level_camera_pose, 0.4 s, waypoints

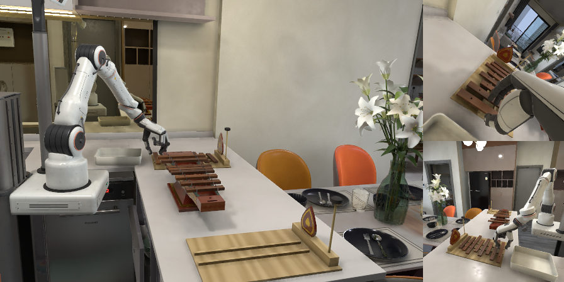R -279 524 1844, 3 100 1, 97 -4 24, 34, tips 21 39 176, 33 94 178, 9 94 178, -14 57 94, -30 55 84. Base. Camera 589, 1 24 97, 100 -5 0
R430631711503600501597496524034t500500500i500500500m500500500r500500500l500500500 B500500500

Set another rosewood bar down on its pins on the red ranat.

R430632711504600501597496524034r500500501l501500500
